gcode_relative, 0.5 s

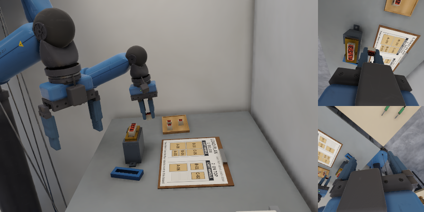R 650 2 294, 0 0 -100, 0 -100 0, 94. L 449 388 147, 7 6 -100, 71 69 9, 21. Base. Camera 1179 -246 557, -68 64 -36, 71 70 -9

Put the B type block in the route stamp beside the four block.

T2 G91 G1 X4.1 Y-87.9 Z28.3 A2.7 B-2.5 C-2.8 S11.1
